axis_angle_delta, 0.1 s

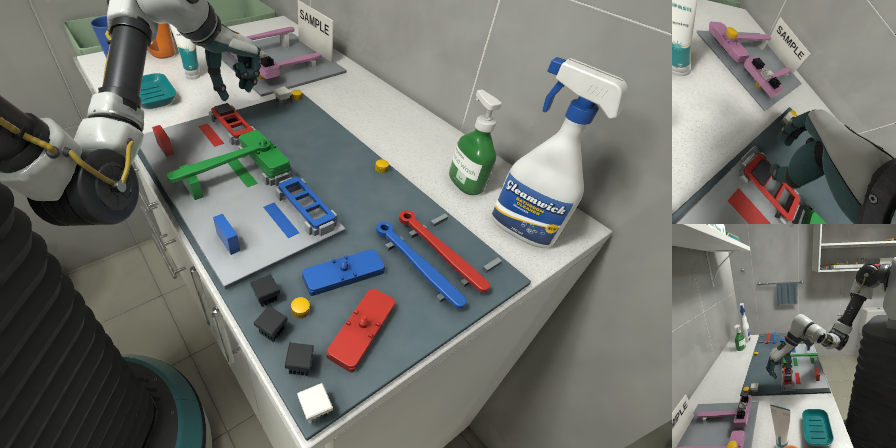R 471 -348 82, -1 0 -100, 86 -52 0, 37, tips 15 21 125, 24 73 126, 6 73 126, -10 40 66, -21 39 59. Base. Camera -258 -618 485, 70 6 -71, 12 -99 4

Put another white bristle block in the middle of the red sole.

position: 2.2 -1.7 0.0; rotation: 0.01 -0.01 1.00 17.8; gripper: 3.7; thumb: 0.0 -0.1 0.0; index: 0.0 0.0 0.0; middle: 0.0 0.0 0.0; ring: 0.0 0.0 0.0; little: 0.0 0.0 0.0
base: 0.0 0.0 0.0
